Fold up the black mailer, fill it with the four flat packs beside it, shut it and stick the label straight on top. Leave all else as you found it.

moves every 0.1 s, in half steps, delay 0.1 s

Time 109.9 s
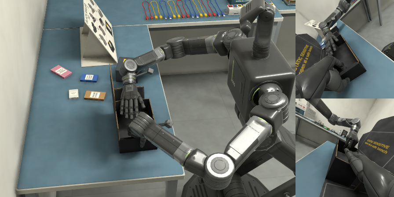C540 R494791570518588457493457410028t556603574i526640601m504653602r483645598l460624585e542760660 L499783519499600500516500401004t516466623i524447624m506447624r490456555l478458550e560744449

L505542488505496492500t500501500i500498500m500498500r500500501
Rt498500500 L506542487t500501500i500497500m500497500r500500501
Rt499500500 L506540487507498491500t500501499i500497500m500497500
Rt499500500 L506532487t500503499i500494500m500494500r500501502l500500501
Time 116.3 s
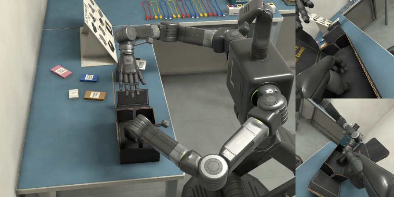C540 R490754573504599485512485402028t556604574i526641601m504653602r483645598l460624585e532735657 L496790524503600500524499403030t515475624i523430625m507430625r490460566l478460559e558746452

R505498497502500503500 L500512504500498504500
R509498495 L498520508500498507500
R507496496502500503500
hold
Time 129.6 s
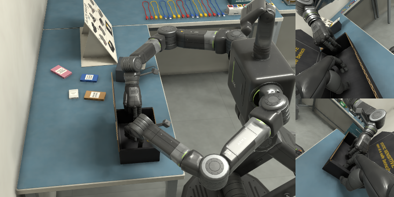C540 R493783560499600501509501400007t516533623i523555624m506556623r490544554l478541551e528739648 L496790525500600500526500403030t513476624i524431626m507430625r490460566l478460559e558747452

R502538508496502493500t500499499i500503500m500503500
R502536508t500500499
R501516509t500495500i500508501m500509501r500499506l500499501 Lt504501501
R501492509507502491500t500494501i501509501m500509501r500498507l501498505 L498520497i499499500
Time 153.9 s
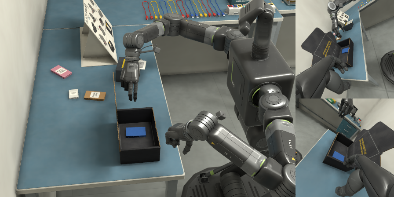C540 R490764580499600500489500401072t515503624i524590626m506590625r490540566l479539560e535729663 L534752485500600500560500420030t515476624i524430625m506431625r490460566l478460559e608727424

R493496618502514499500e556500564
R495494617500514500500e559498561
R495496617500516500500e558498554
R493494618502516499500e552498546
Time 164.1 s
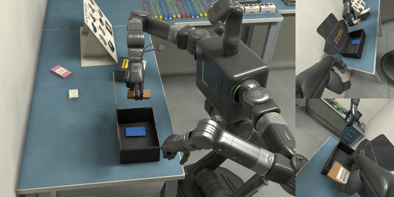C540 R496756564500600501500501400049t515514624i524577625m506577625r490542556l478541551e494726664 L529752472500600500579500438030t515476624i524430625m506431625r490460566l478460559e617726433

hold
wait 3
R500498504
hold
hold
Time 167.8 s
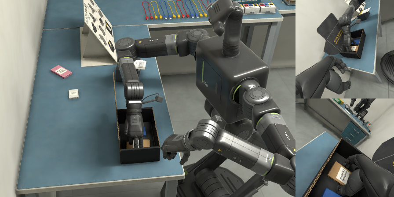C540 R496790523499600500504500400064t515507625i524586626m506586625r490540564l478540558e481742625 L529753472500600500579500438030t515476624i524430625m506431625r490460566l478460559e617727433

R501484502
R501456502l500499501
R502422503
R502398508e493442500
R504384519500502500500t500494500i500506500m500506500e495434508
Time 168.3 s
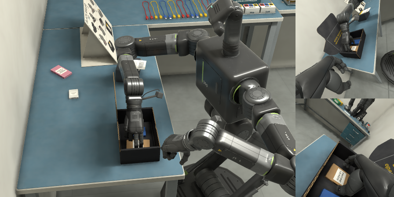C540 R496782523499600500504500400064t515507625i524586626m506586625r490540566l479539560e480738624 L529753472500600500579500438030t515476624i524430625m506431625r490460566l478460559e617727433

R506382529500506500500t500489500i500512500m500512500e498434520
R509386543502510499500t500484499i500513500m500516500e501438530
R512390556502514499500t500485498i500514499m500515500e505440536
R516394563500516500500e510440545
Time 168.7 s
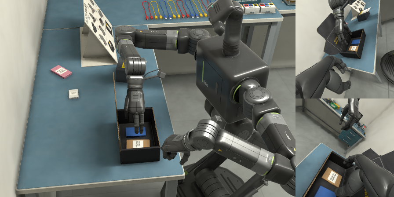C540 R496762527499600500501500400080t515500625i524594626m506594625r490540566l478539560e480725628 L529753471500600500579500438030t515476624i524430625m506431625r490460566l478460559e617726433

R515396565500518500500
R516396567500518500500
R515398568499518498500
R515398568499516498500
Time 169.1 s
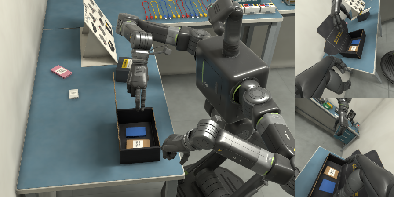C540 R499739540499600500488500401096t515488623i524605624m506606625r490540566l478539560e483714637 L529752472500600500579500438030t515476624i524430625m506431625r490460566l478460559e617727433

R515398568502516499500
R510402573502518499500e528452544
R500410579502520499500e533458552
R483426582500524500500
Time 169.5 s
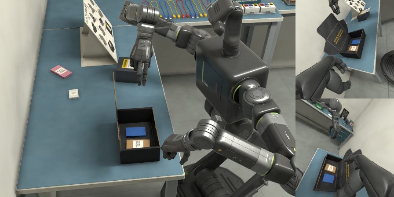C540 R502719554500600500477500403096t515488623i524605624m506606625r490540566l478539560e487705646 L529752472500600500579500438030t515476624i524430625m506431625r490460566l478460559e617727433

R471448580500532500500
R456468579500540500500
R444484579502542499500
R438492580502542499500
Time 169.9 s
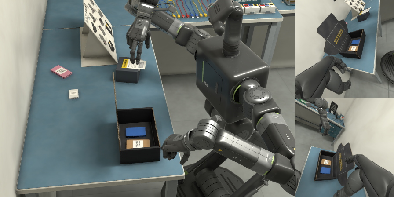C540 R497708570500600499457499410096t515488623i524605624m506606625r490540566l478539560e494701657 L529752472500600500579500438030t515476624i524430625m506431625r490460566l478460559e617727433

R437496581500542500500
R435496582501542502500
R437498581501542502500e533512543
R437498581500542500500
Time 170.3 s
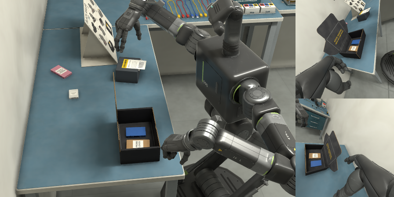C540 R486707584500600499435500424096t515488623i524605624m506606625r490540566l478539560e500705668 L529752472500600500579500438030t515476624i524430625m506431625r490460566l478460559e617727433

R437496581500542500500
R435496582502542499500
R436498580503540501500
R436498580501540502500
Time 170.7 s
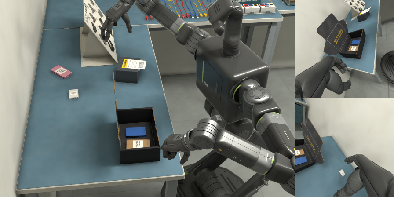C540 R472707602500600499414500449096t515488623i524605624m506606625r490540566l478539560e505708674 L529752472500600500579500438030t515476624i524430625m506431625r490460566l478460559e617727433

R437496579501542502500
R437496581500542500500
R436498580500542500500
R436498580501542502500e510500508
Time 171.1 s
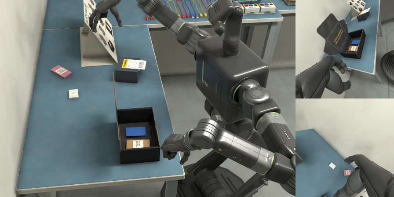C540 R461706616500600500404500472096t515488623i524605624m506606625r490540566l478539560e508710677 L529752472500600500579500438030t515476624i524430625m506431625r490460566l478460559e617727433

R436498580501542502500
R437500574501542502500
R437508567502542499500
R432524558502538499500
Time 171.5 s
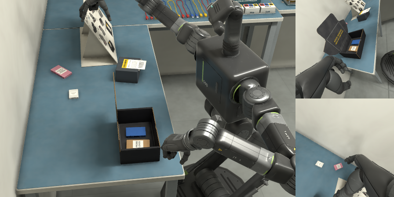C540 R446706634500600499400500504096t515488623i524605624m506606625r490540566l478539560e509710678 L529752472500600500579500438030t515476624i524430625m506431625r490460566l478460559e617727433

R426544551501534502500
R423566538501530502500
R425580526501526502500
R426590516501522502500
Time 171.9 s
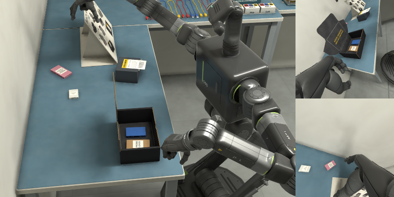C540 R432714645500600499404501528096t515488623i524605624m506606625r490540566l478539560e506712676 L529752472500600500579500438030t515476624i524430625m506431625r490460566l478460559e617727433

R425594511501522502500e485516486
R426594509501522502500
R428594508501522502500
R428594508501522502500
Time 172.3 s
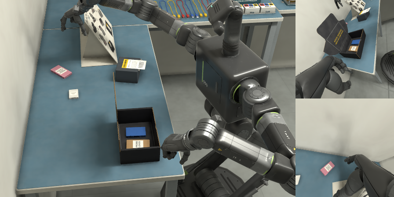C540 R417733648501600500410501543096t515488623i524605624m506606625r490540566l478539560e503716673 L529752472500600500579500438030t515476624i524430625m506431625r490460566l478460559e617727433

R426594509498522501500
R431588508498520501500
R439578506499518503500
R451562503501514502500
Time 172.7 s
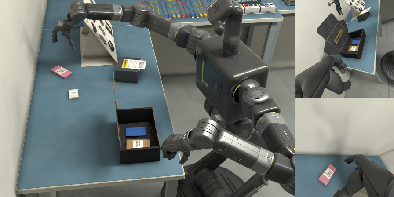C540 R403752651501600499417501556096t515488623i524605624m506606625r490540566l478539560e495720665 L529752472500600500579500438030t515476624i524430625m506431625r490460566l478460559e617727433

R464546502501512502500
R479526501
R491510501
hold
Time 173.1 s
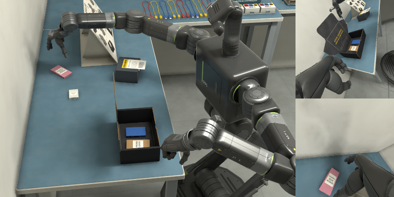C540 R395762652501600500422500563096t515488623i524605624m506606625r490540566l478539560e490723658 L529752472501600500579499438030t515476624i524430625m506431625r490460566l478460559e617727433

hold
hold
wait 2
R503496498
hold
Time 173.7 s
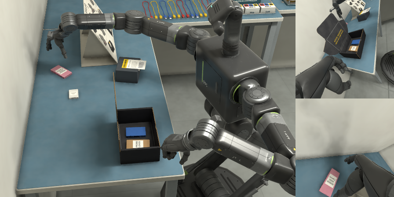C540 R394763651500600500422500562096t515488623i524605624m506606625r490540566l478539560e490723657 L529752472501600500579500438030t515476624i524430625m506431625r490460566l478460559e617727433

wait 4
Ri500501500
Rt500495498i499507497m500503498r500500503
Rt499487494i498514493m499511494r499504520l501499511
Rt498482489i498520487m498519488r496535546l498514536
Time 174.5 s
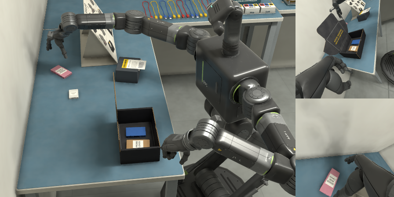C540 R394762651500600500422500562096t515485622i523608623m506608624r490540568l479539560e490723657 L529752472501600500579500438030t515476624i524430625m506431625r490460566l478460559e617727433

Rt499482487i498519485m498519486r495574541l493553543
Rt500488489i499513489r496579520l490581517
Ri499506493m499507493r501559494l491569493
Rl497536482
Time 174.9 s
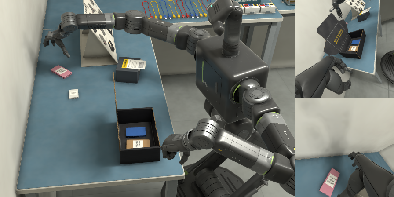C540 R394762651500600500422500562096t514465608i521629609m504628610r485613613l471601603e490723657 L529752472501600500579500438030t515476624i524430625m506431625r490460566l478460559e617727433

Rt501499499r502511494l501510490
R503500501t501504504i500494506m500495505r501497504l503496504
R503508501t501510508i500488509m500489509r500491509l503495505
R503520501t500512509i500488510m500488510r500489509l501495505
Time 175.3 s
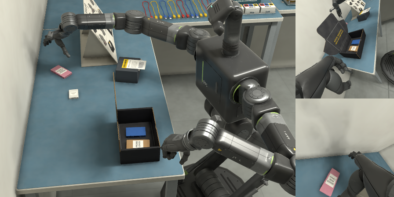C540 R394763651500600500422500562096t515466609i521627610m504628610r488627608l471617592e490723657 L529752472501600500579500438030t515476624i524430625m506431625r490460566l478460559e617727433

R502530499t500510507i500493505m500495504r500495504e502506503
R502536499i500496503m500495504r500496502
R502538499t500498499i500498500m500499500
R503536501t500493495i500499501m500499501r500499501
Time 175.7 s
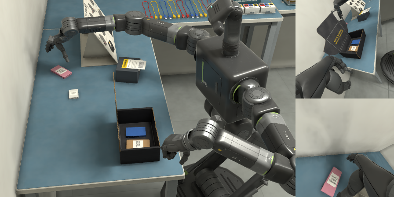C540 R394768651500600500422500562096t515477617i521617617m504619618r488619614l472614595e490725658 L529753472501600500579500438030t515476624i524430625m506431625r490460566l478460559e617727433

R503530501t500499499m500499501r500499501
R503526501t500503501
R502518499t500503502
R502512499t500502501i500499500m500499500
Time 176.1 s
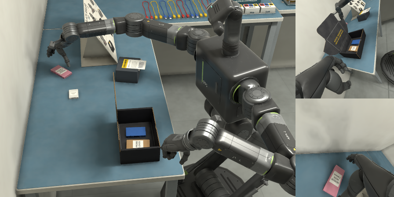C540 R394776651500600500422500562096t515476616i521616618m504617619r488617616l472614595e490728658 L529752472501600500579500438030t515476624i524430625m506431625r490460566l478460559e617727433

Rt503501501
Rt501501501
Rt499501501
hold
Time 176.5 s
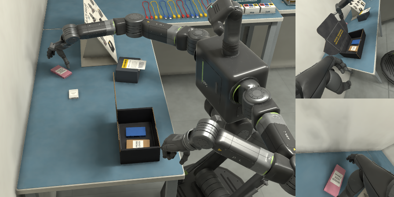C540 R394777651500600500422500562096t516477618i521615618m504616619r488617616l472614595e490728658 L529752472501600500579500438030t515476624i524430625m506431625r490460566l478460559e617727433

R503498501t499500500
R502512499
R501532497
R501548497
R501554497
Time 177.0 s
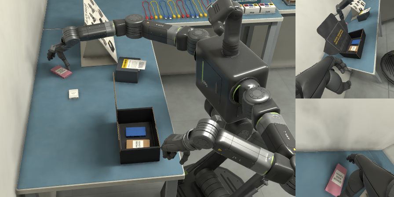C540 R394781651500600500422500562096t515478618i521615618m504616619r488617616l472614595e490730658 L529752472501600500579500438030t515476624i524430625m506431625r490460566l478460559e617727433

R502546499
R502534499
R503518501
hold
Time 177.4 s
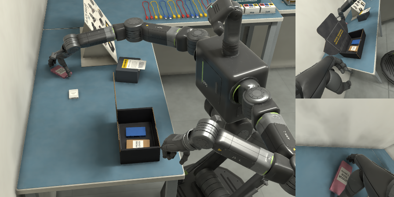C540 R394790651500600500422500562096t515478618i521615618m504616619r488617616l472614595e490734657 L529752472501600500579500438030t515476624i524430625m506431625r490460566l478460559e617727433

hold
Rt500502501i500499501m500499501r500498501l500498501
Rt500505503i500496503m500496503r500495503l500495504
Ri500495503
Ri500494504m500495503r500496503l500495504
Rt500506503i500494503m500495503r500496503l500495503
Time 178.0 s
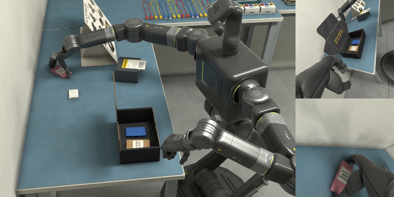C540 R394791651500600500422500562096t515481620i521612621m504613622r488613618l472610598e490734657 L529752472501600500579500438030t515476624i524430625m506431625r490460566l478460559e617727433

Rt500506503i500494503m500495503r500495503l500493505
Ri500493502m500495502r500494502
Rt500506502m500494501r500493501l500498501
Ri500501500m500494501l501499500
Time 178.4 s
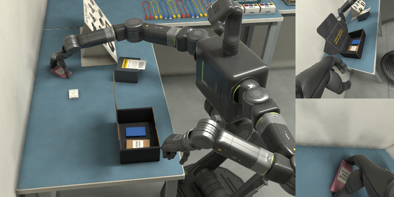C540 R394791651500600500422500562096t515486622i521607624m504608625r488608621l472604602e490734657 L529752472501600500579500438030t515476624i524430625m506431625r490460566l478460559e617727433

Rt500501500i500503499m500495500r500495500
Ri500496502m500502500r499500500l500499501
Rt500506501i500492502m500501500r500499500l500497502
Rt500513503i500490503m500500501r500499500
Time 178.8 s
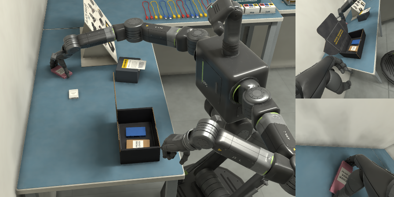C540 R394791651500600500422500562096t515486622i521606624m504603625r488603621l472602603e490734657 L529752472501600500579500438030t515476624i524430625m506431625r490460566l478460559e617727433

Rt500515503i500491502m500497500r500498501
Rt500515503i500490502m500492500r500497501
Rt500518505i500485502l500496502
Ri500486502r500498500
Rm500495501
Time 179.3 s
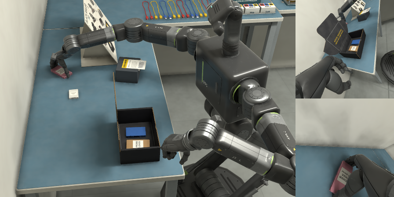C540 R394791651500600500422500562096t515488623i521603625m504603625r487603622l472599605e490734657 L529752472501600500579500438030t515476624i524430625m506431625r490460566l478460559e617727433

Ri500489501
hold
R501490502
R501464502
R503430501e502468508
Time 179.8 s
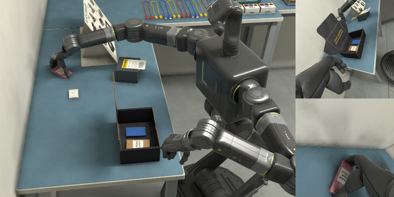C540 R394790651500600500422500562096t515487623i521601624m504602626r487602622l472595607e490734657 L529752472501600500579500438030t515476624i524430625m506431625r490460566l478460559e617727433

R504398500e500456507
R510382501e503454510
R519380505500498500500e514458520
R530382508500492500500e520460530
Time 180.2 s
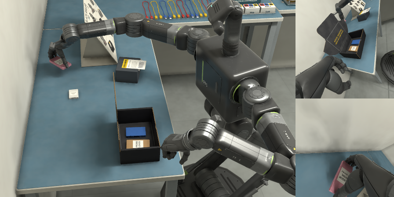C540 R395773651500600500422500563096t515487623i521601624m504602626r487602622l472595607e491727659 L529752472501600500579499438030t515476624i524430625m506431625r490460566l478460559e617726433

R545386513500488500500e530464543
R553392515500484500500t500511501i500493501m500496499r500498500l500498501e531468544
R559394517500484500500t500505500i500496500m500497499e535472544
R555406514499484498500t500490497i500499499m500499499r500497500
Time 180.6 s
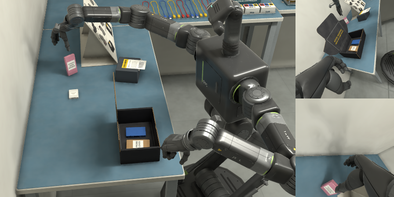C540 R401754653500600500419500558074t515505627i521591626m504598626r487601622l472595607e496719666 L529752472501600500579500438030t515476624i524430625m506431625r490460566l478460559e617727433

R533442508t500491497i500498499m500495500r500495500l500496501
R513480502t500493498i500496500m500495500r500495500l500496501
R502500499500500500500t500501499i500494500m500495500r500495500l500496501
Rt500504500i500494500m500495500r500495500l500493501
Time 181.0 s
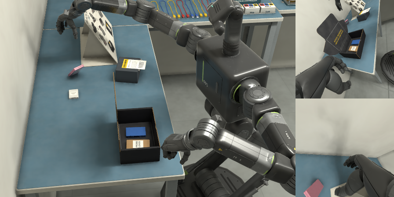C540 R409739655500600500414500551075t515500625i521587625m504593625r487597622l472591608e500717671 L529752472500600500579500438030t515476624i524430625m506431625r490460566l478460559e617727433

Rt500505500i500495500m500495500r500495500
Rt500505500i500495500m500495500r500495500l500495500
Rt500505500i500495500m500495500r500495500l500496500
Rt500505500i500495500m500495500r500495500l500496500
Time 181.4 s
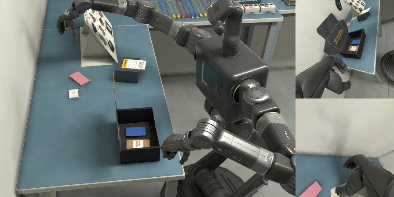C540 R409739655500600500414500551064t515504624i521579625m504586625r488590622l472583610e500717671 L529752472501600500579500438030t515476624i524430625m506431625r490460566l478460559e617727433

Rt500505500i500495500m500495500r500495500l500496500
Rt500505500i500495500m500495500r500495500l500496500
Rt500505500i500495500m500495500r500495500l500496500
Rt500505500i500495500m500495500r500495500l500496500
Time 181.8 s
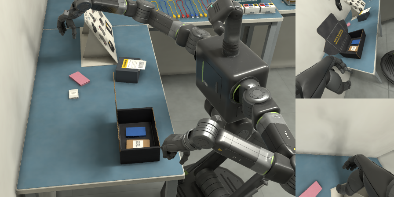C540 R409739655500600500414500551053t515509624i521574625m504581625r488585622l472579609e500717671 L529752472501600500579500438030t515476624i524430625m506431625r490460566l478460559e617727433

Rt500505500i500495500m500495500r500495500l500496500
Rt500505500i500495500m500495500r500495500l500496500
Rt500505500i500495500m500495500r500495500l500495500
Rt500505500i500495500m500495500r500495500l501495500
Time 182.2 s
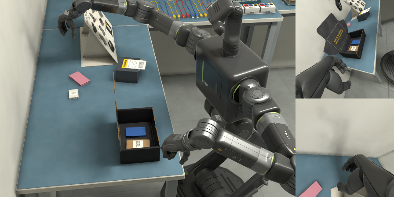C540 R409739655500600500414500551041t515515624i521568625m504575625r488579622l472574609e500717671 L529752472501600500579500438030t515476624i524430625m506431625r490460566l478460559e617727433

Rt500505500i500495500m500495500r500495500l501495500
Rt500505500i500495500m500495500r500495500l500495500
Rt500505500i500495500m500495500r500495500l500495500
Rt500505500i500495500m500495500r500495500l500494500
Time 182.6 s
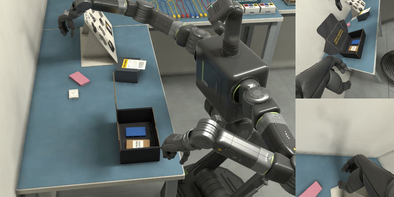C540 R409739655500600500414500551028t515522625i521561625m504568625r488572622l473567610e500717671 L529752472501600500579500438030t515476624i524430625m506431625r490460566l478460559e617727433

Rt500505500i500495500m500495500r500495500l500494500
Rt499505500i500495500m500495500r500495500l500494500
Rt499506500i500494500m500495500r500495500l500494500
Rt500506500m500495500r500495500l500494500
